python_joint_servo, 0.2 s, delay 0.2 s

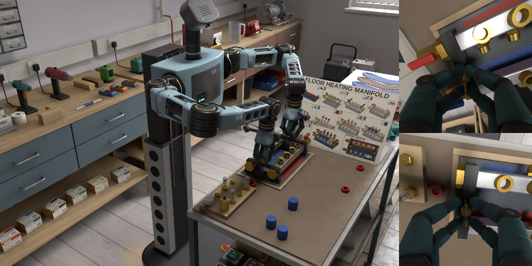R joints 91 23 -98 105 -90 83 164, 401 -27 97, -3 -1 -100, -13 99 -1, 12, tips 19 -14 131, 19 14 131, -19 14 131, -19 -14 131. L joints 91 62 -99 121 -94 84 -55, 401 224 98, -1 2 -100, -41 -91 -1, 0, tips 19 6 130, 19 -7 130, -19 -7 130, -19 7 131. Torso joints 733. Base. Camera 996 -1211 889, -54 71 -46, 80 60 -2
right.servo_j([1.582, 0.406, -1.715, 1.828, -1.566, 1.448, 2.859])
right.gripper.move(0.012)
right.move_thumb(0.019, -0.014, 0.131)
right.move_index(0.019, 0.014, 0.131)
right.move_middle(-0.019, 0.014, 0.131)
right.move_ring(-0.019, -0.014, 0.131)
left.servo_j([1.585, 1.083, -1.727, 2.119, -1.642, 1.465, -0.957])
left.gripper.move(0.000)
left.move_thumb(0.019, 0.006, 0.130)
left.move_index(0.019, -0.007, 0.130)
left.move_middle(-0.019, -0.007, 0.130)
left.move_ring(-0.019, 0.007, 0.131)
torso.move(0.733)
base.move(0.000, 0.000, 0.000)

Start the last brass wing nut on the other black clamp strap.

right.servo_j([1.580, 0.405, -1.718, 1.827, -1.569, 1.445, 2.860])
left.servo_j([1.595, 1.097, -1.747, 2.140, -1.665, 1.444, -2.076])
left.move_thumb(0.019, -0.018, 0.115)
left.move_index(0.019, 0.030, 0.100)
left.move_middle(-0.019, 0.030, 0.099)
left.move_ring(-0.019, -0.030, 0.101)
torso.move(0.735)
base.move(0.000, 0.000, -0.001)
